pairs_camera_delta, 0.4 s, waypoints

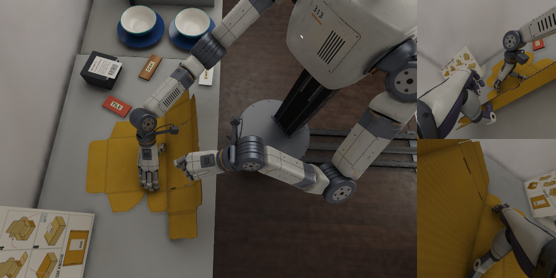R -184 108 966, 11 36 93, -8 93 -35, 96, tips 19 -37 105, 21 130 107, 6 133 106, -13 131 105, -30 124 85. L -52 86 785, -30 33 89, 95 1 31, 28, tips 16 -17 107, 16 -76 107, 6 -44 74, -10 -40 66, -22 -39 60. Base. Camera 1728, 1 -33 -95

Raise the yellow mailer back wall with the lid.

R: position x=-1 y=+0 z=+13 rotation rx=+0.5 ry=+0.4 rz=+0.0 thumb thumb_x=-9 thumb_y=+3 thumb_z=+2 index index_x=+0 index_y=+0 index_z=+1 middle middle_x=-6 middle_y=-6 middle_z=+4 little little_x=+0 little_y=+1 little_z=-1 | L: position x=-3 y=+2 z=+2 rotation rx=+0.2 ry=+0.2 rz=+0.0 grip=-1 thumb thumb_x=+0 thumb_y=+0 thumb_z=-1 index index_x=+0 index_y=+0 index_z=+0 middle middle_x=+0 middle_y=+0 middle_z=+0 ring ring_x=+0 ring_y=+0 ring_z=+0 little little_x=+0 little_y=+0 little_z=+0 | base forward=+0 left=+0 turn_left=+0.0
